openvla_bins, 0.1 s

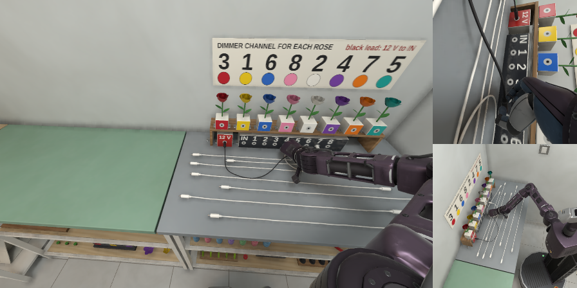R 313 41 702, 52 19 83, -63 -57 53, 1, tips 16 30 90, 15 50 92, 5 37 56, -8 34 51, -18 33 46. Base. Camera 542, 0 -73 -68

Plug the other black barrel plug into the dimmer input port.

122 126 118 130 115 123 0 128 128 128 128 128 128 128 128 128 128 128 127 128 128 128 128 128 128
